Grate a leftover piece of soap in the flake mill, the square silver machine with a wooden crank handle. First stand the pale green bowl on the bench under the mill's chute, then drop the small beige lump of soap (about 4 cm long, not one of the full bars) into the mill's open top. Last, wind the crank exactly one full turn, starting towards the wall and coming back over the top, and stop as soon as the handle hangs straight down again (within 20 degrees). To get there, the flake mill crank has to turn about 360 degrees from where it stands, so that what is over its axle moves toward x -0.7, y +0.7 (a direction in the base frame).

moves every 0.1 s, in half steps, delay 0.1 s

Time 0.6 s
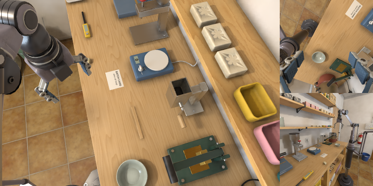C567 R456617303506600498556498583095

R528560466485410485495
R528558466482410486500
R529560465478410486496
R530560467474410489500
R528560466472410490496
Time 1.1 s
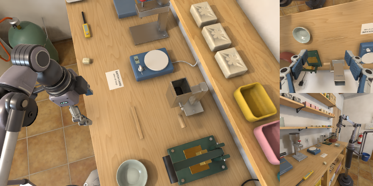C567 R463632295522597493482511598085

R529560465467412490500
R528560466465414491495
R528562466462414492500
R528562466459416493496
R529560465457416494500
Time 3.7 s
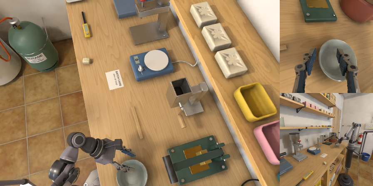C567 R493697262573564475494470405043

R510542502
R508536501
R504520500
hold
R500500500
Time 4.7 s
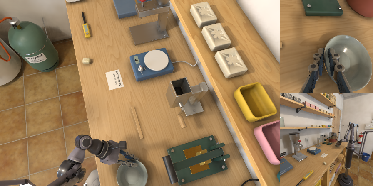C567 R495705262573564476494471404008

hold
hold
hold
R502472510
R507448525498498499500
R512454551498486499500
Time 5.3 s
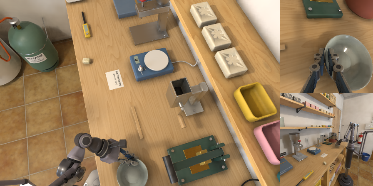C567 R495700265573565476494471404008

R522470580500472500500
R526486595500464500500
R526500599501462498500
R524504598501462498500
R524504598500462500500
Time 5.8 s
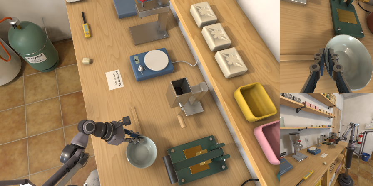C567 R502697289577564500524471407008

R525506601500462500500
R524506598500462500500
R522504597500460500500
R522504593501462498500
R520504579501470498500
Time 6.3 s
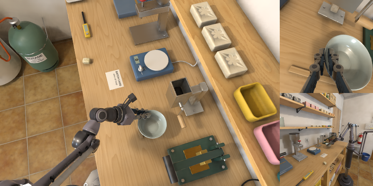C567 R509698316572564527555471422008

R514502557500478500500
R506502531
R502502510500496500500
R499500502
hold
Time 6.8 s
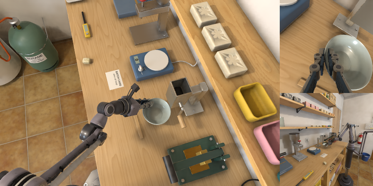C567 R511698324568564534563471428008

R502500501
R518502508
R536506518
R550508526
R556510531
R553514528
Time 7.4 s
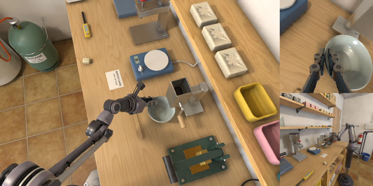C567 R519700329568565534563471428008

R543518521
R523520512
R507522503501500498522
R500514500
hold
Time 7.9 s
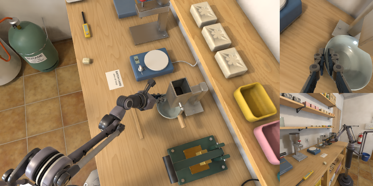C567 R527705333569564534563471428011

hold
hold
hold
R486478492
R468458488499500502503
R446454498498496504500
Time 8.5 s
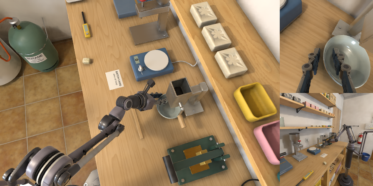C567 R526703332569564534563471428030

R426460513499490506504
R411478533500484509500
R400494552501478512505
R397502559503476512500
R394504560503474512504
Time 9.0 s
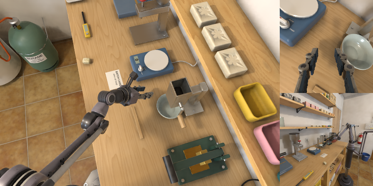C567 R502696340558569543575477438042

R394504562504474511500
R394504560504474511504
R394502560504474511500
R394502560507474510505
R397502559508474508500
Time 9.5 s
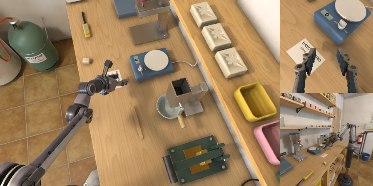C567 R472696357539572557589486457053

R394502560509474509504
R396502561509476509500
R394502560510476507504
R398502557512476508500
R407502553512478508500
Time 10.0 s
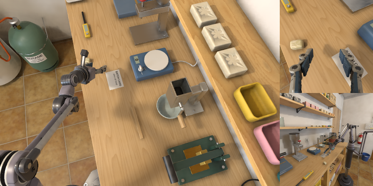C567 R446697372521569569597494476064

R426502544509482504500
R447502531507488503500
R472500514
R492500503502498501503
R500500500500500500503
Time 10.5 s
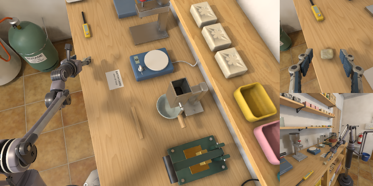C567 R428697382509564576599500489064

hold
hold
hold
R504518506
R506534511
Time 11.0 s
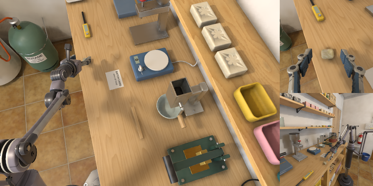C567 R428699382509564576599500489067

R505540513500502500500
R502542514
R502540514500502500500
R504536511
R504522506499502502500
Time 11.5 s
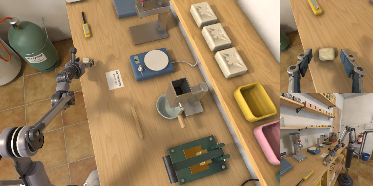C567 R429710386510564576599500487067

hold
hold
R498498499500500500460
R498500499500500500460
R500500500500500500460
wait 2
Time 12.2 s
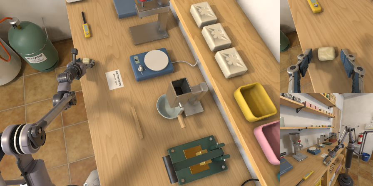C567 R430711386510564576599500487067

hold
R500500500500500500460
R500500500500500500460
R500500500500500500490
R500500500500500500490
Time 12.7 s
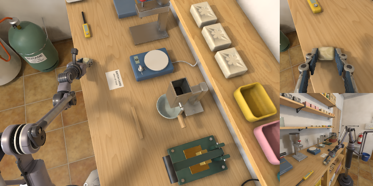C567 R430711386510564576599500487039

R500500500500500500490
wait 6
R499472497
R502442490
R518424479500504500500
R538418469501510498500
R560426459501516498500
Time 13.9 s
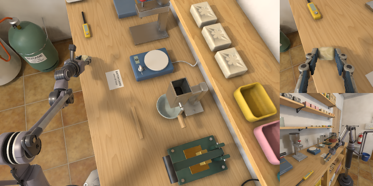C567 R432697383512565575599500484039

R578440453502522501500
R585446450502522501500
R585448450500522500500
R585448450501522498500
R584448450501524498500
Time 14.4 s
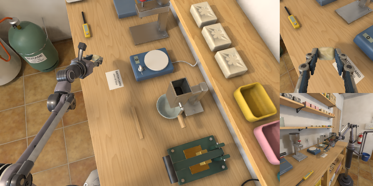C567 R454681370526565572594501466039

R583448451500524500500
R585448450500522500500
R585448450501522498500
R583448451501522498500
R583448451500522500500
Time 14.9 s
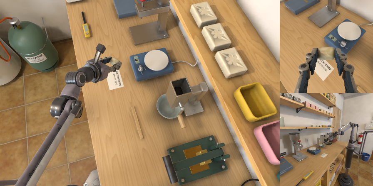C567 R477666356541564565585500447039

R583448451500522500500
R584448450499524497500
R582450449499522497500
R584450450501522498500
R585450450501522498500
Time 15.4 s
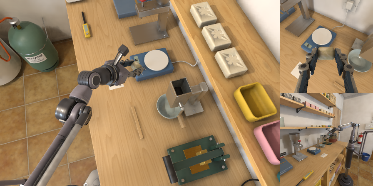C567 R500652342553565555572500430039

R588456449500524500500
R591466448500524500500
R594480450501522498500
R595492455501522498500
R580500463500518500500
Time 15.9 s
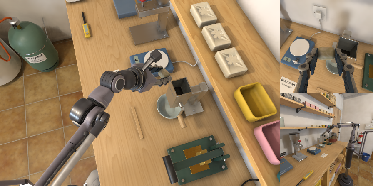C567 R523643329563565544557500418039

R558504473498514499500
R529502484
R508500497
hold
hold
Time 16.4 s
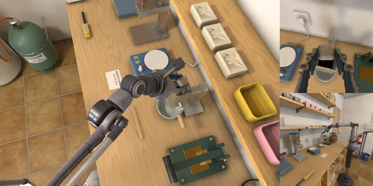C567 R536643323567564536548500412039

hold
hold
R501508498
R501518498
R501520498
R501516498500502500521
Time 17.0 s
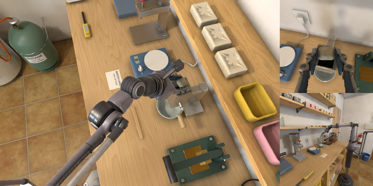C567 R536646323567564537548500412039

R501510498
hold
hold
hold
hold
R486490483511510505500
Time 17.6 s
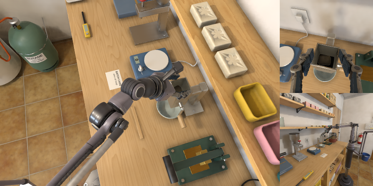C567 R536647322568564536547500412060

R470486465520522509500
R449510453527532512500
R431542449533538515500
R426564450537542514500
R435574454541544516497
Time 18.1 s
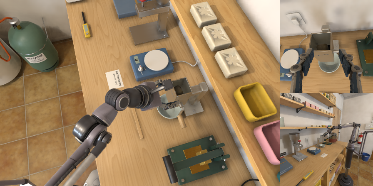C567 R523652311571563533522525406060

R465578460547550518500
R499580467554556522500
R532578473560560522500
R555570479561558521495
R566564484561554521500
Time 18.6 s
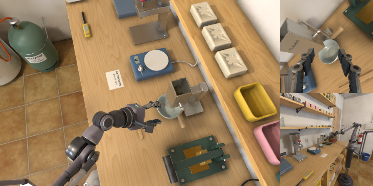C567 R522673302576560527470568433054

R568560484557550519500
R556548488544542513500
R538532493531530509500
R519516497515514505500
hold
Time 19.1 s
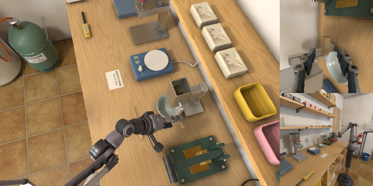C567 R536686299578559523444581483052

R500500500
hold
R502502501500500500490
R515510506
R528518510
R532520512
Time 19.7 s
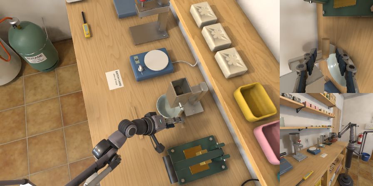C567 R538687299578558523444581483042

R528520510
R521516507
R514508504
R507504503
hold
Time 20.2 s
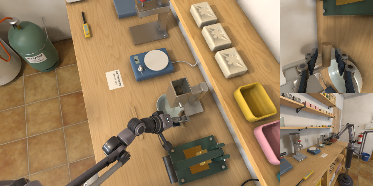C567 R544692302578558523444581483042

hold
R498500499500500500475
hold
hold
hold
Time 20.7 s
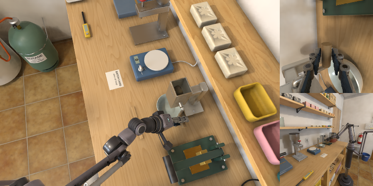C567 R544692302578558523444581483021

R502500501
R510500502
R522500505
R537496510
R549490513
R551478514
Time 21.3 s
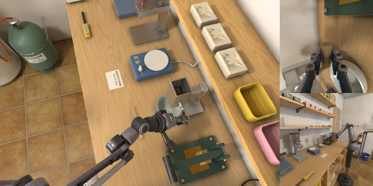C567 R550692303577559523444581483021

R551468514
R543460512
R532448508
R522442505
R512442503
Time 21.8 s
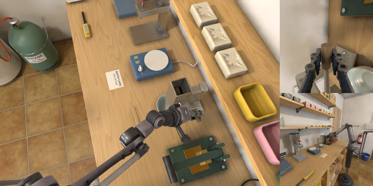C567 R561682306578558523444581483021

R506446501502500501506
R496442498
R486442496
R476448494
R469452491500500500500
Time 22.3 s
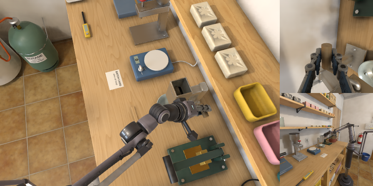C567 R560667306578559523444581483021

R459454488
R452462485
R447468485
R444478484
R442486483
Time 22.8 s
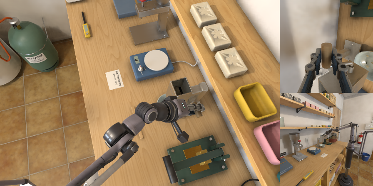C567 R548657302578559523444581483021

R439494484
R441502485
R445514486
R449524486
R455536489
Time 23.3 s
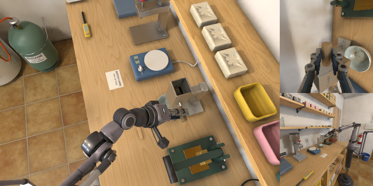C567 R534659298578558523445582483022

R461546489
R472558494
R482560496
R492558499
R501560503
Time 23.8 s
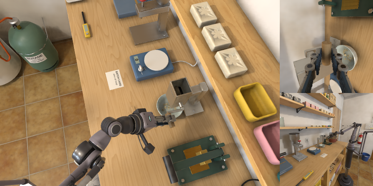C567 R526671296579557523446582483022

R513560506
R523556508
R533554510
R542548514
R550540516
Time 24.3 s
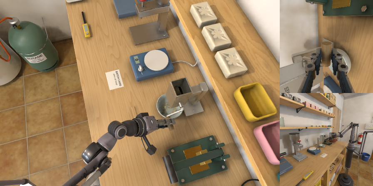C567 R531686298578558523444581483021

R554532515
R554520515
R548510515
R539502511
R527496508
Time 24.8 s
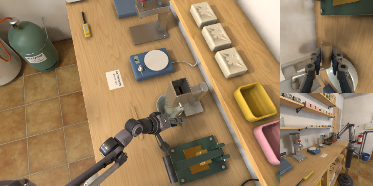C567 R542692301577559523443581483021

hold
R508494501
hold
hold
hold
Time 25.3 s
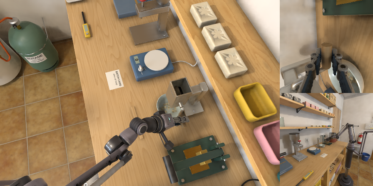C567 R546693302577559523444581483021

hold
hold
R504498500500500500529
hold
hold
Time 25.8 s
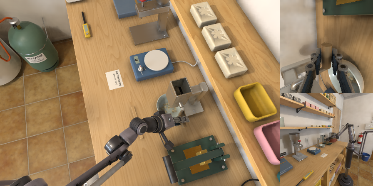C567 R546692302578559523444581483025

R500500500
hold
R486492496
R471480491500500500515
R451474487
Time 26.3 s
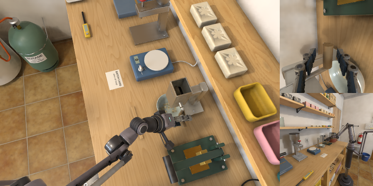C567 R544691301577559523444581483050

R435472484500500500540
R425478482
R423490481500500500530
R435496484
R452496490
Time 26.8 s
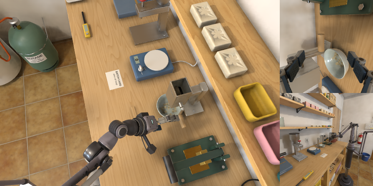C567 R525685297578559523444581483106

R474498495
hold
hold
hold
hold
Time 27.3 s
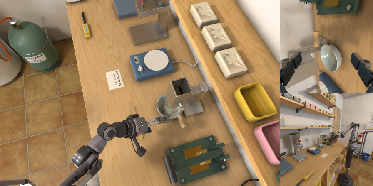C567 R520685296578559523444581483106

hold
hold
hold
hold
hold
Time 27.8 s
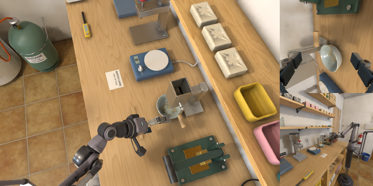C567 R520685296577559523444581483106

done
